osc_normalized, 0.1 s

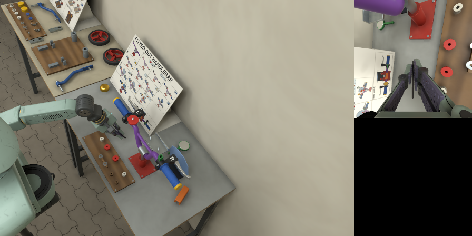R 631 181 85, 50 -20 -84, -87 -12 -48, 4. Base. Camera 250 -551 1263, 44 45 -78, 82 -56 14

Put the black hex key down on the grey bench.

[0.040, 0.007, -0.068, -0.030, -0.013, 0.028, 1.00, 0.000, 0.000, 0.000]
